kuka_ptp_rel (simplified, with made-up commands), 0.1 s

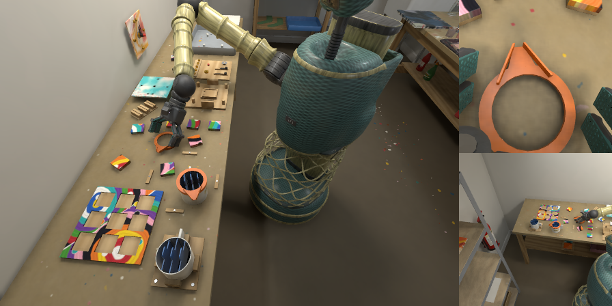R joints 139 56 42 128 67 48 67, 719 -242 27, 65 13 -74, 21 -98 1, 112. Torso joints 397. Base. Camera 902 419 682, -41 -50 -76, -78 62 1

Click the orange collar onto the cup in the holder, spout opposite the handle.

PTP_REL {A1 0.09, A2 0.19, A3 -0.11, A4 -0.02, A5 0.29, A6 -0.33, A7 -0.75}
